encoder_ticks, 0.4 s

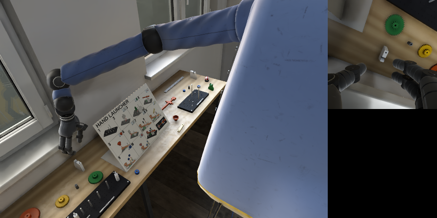R joints 73 7 -91 71 -73 -19 39, 838 156 933, 13 10 -99, -39 92 5, 54, tips 0 -46 177, 15 31 178, -15 31 178. Torso joints 910. Base. Camera 8 454 1701, 50 -61 -62, -81 -58 -8
2883,2123,1016,2860,1218,1835,2487,54,0,-46,177,15,31,178,-15,31,178,910,0,0,2048

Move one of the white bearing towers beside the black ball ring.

2876,2040,975,2679,1199,1949,2610,36,0,-36,176,15,25,177,-15,25,177,910,0,0,2048
